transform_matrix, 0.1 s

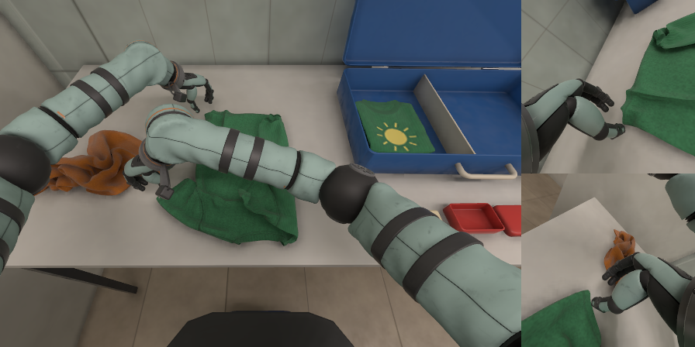R 437 238 61, 1 3 -100, 17 98 3, 34, tips 13 16 104, 18 62 106, 3 63 105. L 709 165 61, 4 -3 -100, -82 57 -5, 34, tips 13 -16 104, 18 -63 106, 3 -62 106. Base. Head 0 44. Camera 186 1 496, 55 0 -84, 0 -100 0
right matrix: -0.985 0.174 0.008 0.437 0.174 0.984 0.031 0.238 -0.003 0.032 -0.999 0.061; gripper: 0.034; thumb: 0.013 0.016 0.104; index: 0.018 0.062 0.106; middle: 0.003 0.063 0.105
left matrix: -0.574 -0.818 0.042 0.709 -0.819 0.573 -0.025 0.165 -0.004 -0.049 -0.999 0.061; gripper: 0.034; thumb: 0.013 -0.016 0.104; index: 0.018 -0.063 0.106; middle: 0.003 -0.062 0.106
base: 0.000 0.000 0.000
head: -0.002 0.769

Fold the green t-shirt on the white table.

right matrix: -0.985 0.175 0.008 0.436 0.175 0.984 0.030 0.237 -0.003 0.031 -1.000 0.057
left matrix: -0.602 -0.797 0.040 0.708 -0.798 0.602 -0.028 0.164 -0.002 -0.049 -0.999 0.058; middle: 0.003 -0.062 0.105
